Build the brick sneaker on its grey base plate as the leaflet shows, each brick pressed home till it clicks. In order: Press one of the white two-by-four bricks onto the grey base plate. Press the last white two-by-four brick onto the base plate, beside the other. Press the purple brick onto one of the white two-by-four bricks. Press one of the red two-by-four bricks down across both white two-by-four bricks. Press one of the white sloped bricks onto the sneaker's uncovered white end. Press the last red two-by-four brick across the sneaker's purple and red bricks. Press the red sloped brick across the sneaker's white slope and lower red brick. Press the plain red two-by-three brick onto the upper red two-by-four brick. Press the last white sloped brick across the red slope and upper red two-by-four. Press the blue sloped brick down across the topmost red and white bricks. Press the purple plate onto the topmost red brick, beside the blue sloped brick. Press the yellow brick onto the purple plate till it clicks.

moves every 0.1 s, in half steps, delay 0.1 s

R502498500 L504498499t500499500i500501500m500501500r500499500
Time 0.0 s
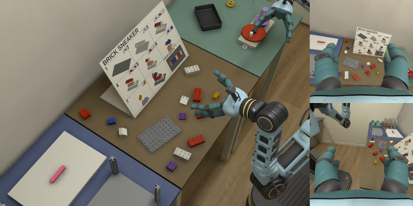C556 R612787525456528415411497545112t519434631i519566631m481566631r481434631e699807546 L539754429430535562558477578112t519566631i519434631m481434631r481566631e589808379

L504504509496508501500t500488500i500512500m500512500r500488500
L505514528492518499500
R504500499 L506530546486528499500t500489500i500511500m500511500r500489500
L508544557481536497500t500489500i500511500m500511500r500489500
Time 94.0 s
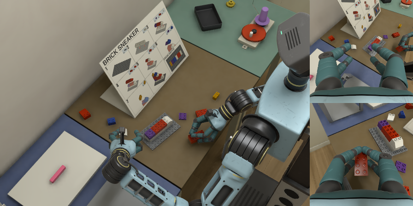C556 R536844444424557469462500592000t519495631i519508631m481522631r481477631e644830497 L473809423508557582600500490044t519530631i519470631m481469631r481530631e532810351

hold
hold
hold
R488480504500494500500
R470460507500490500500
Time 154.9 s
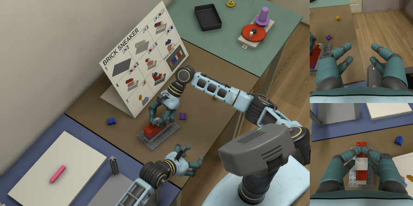C556 R498836455448571452432500573000t519494630i519507630m481522631r481478631e592802442 L529824410561557555567501426044t519530631i519470631m481471631r481530631e454801316

R500500496500502500500
R501502498
R501502498
R501502498
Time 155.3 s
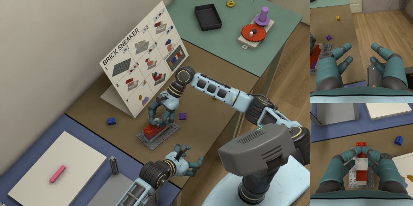C556 R497836455448571452432500574000t519494630i519507630m481522631r481478631e592803442 L529824410561557555567501426044t519530631i519470631m481471631r481530631e454801316

R501502498
R501502498
R501502498
R501502498
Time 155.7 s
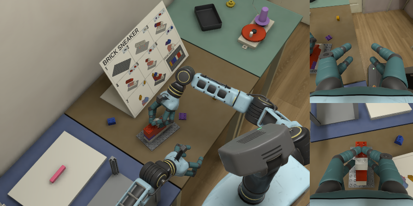C556 R497836455448571452433500574000t519494630i519507630m481522631r481478631e592803442 L529824410561557555567501426044t519530631i519470631m481471631r481530631e454801316

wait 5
R502500496
hold
hold
R501500498
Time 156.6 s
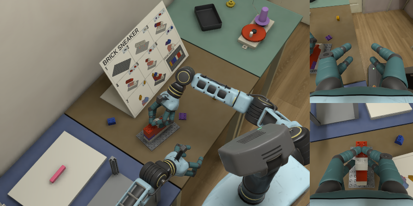C556 R497837455448571452433500574000t519494630i519507630m481522631r481478631e592803442 L529824410561557555567501426044t519530631i519470631m481471631r481530631e454801316

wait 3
Rt500499500i500499499m500497499r500503499
Rt500491501i500508501m500500499r500499500
Rt500482501i500517501m500504500r500496500
Rt500481501i500519501m500504501r500495501
Rm500504501r500496500
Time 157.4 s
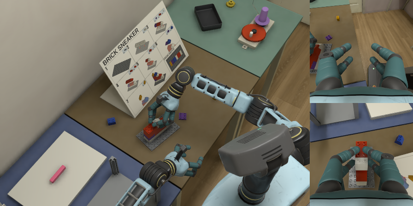C556 R497837455448571452433500574010t519486631i519513631m481523630r481477631e592803442 L529824410561557555567501426044t519530631i519470631m481471631r481530631e454801316

hold
hold
hold
R501492498
R501480498t500502500i500498500m500498500r500501500
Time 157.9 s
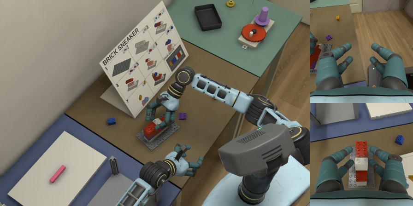C556 R497837455448571452433500574038t519473631i519527631m481527631r481473631e592803442 L529824410561557555567501426044t519530631i519470631m481471631r481530631e454801316

R501468498t500513500i500487500m500488500r500512500
R501464498
R499470497t500506500i500492500m500492500r500511500
Rt500504500i500495500m500494500r500505500
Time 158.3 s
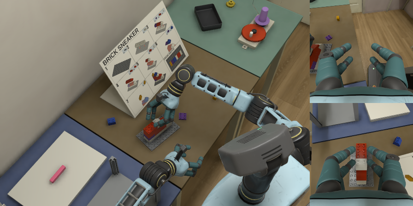C556 R497833455447571452433500574021t519482632i519519632m481520631r481480631e592802443 L529824410561557555567501426044t519530631i519470631m481471631r481530631e454801316

Rt500504499i500496499m500496499r500502499
Rt500508498i500491497m500492497r500506498
Rt500502500i500498500m500498500r500501500
Rt500501499i500497499m500497499r500502499
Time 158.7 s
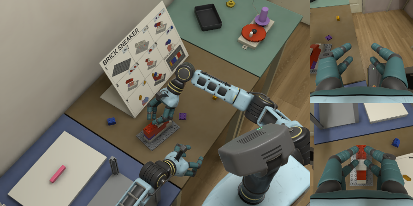C556 R497831455448571452433500574009t519488631i519513631m481513631r481486630e592801443 L529824410561557555567501426044t519530631i519470631m481471631r481530631e454801316

Rt500503499i500494498m500494498r500506498
R502504496t500504501i500497501m500497501r500503501
R502510496t500503501
R501516498t500503501i500499502m500499502r500501502
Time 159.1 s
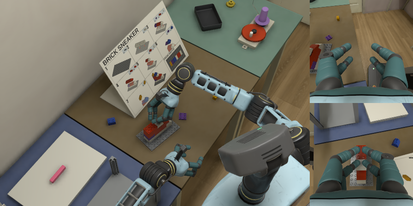C556 R497831455448571452433500574000t519491630i519508629m481508629r481490629e592801443 L529824410561557555567501426044t519530631i519470631m481471631r481530631e454801316

R501516498t500504500i500496501m500497501r500503501
R503520499i500496500m500496500r500504500
R504520500r500505500
R504524502t500504498i500494497m500496498r500504498
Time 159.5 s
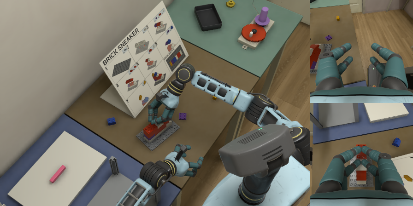C556 R497832455447570452433499574000t519494632i519507632m481507631r481491631e592802443 L529823409561557555567501426044t519530631i519470631m481471631r481530631e454801316

R504528502t500505498i500492497m500494498r500505498
Rr500505498
hold
R504528502i500493497
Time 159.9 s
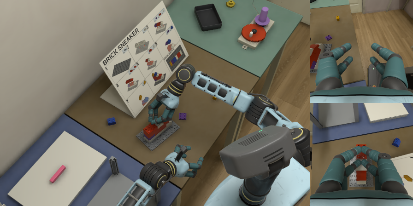C556 R497833455447570453433499574000t519494632i519506632m481506631r481492630e591802443 L529823409561557555567501426044t519530631i519470631m481471631r481530631e454801316

Rt500504498
Ri500494497
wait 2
R505502503t500503498i500495497m500495498e506496505 L484482519497488501500
R515480501496500498500t500495500i500503499m500503500r500497500e518492509 L465466533496474503500
R548476498494502503500t500482500i500516500m500516501r500485501 L440460554495464504500
R587476493491504509500t500479500i500524500m500523501r500478501 L424462564495460504500
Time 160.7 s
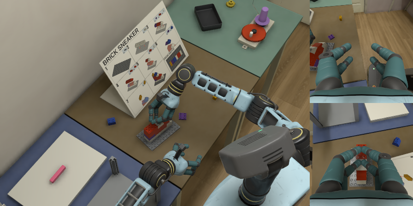C556 R498832455447571452433500574000t519493631i519507631m481506631r481493630e592802443 L527822411557558558571500429044t519530631i519470631m481471631r481530631e453801317

R617492487489504512500t500480500m500521500 L412472569495458504500
R629504486488504514500r500488500 L405482575495460504500
R626516487488504514500 L399494581495460504500
R618520489489502512500 L396502583496462503500
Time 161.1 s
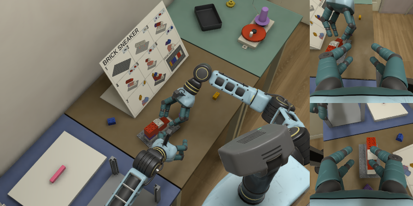C556 R513830454442565451435499576041t519471631i519529632m481528631r481472632e610804442 L513817423542561567585500447044t519530631i519470631m481471631r481530631e452799321

R599518491491502509500 L394508582496464503500
R579514491493500505500t500501500i500499500 L395512581496464503500
R549508492495500504500i500499500 L395516581495464502500
R525504495 L395520581495464502500
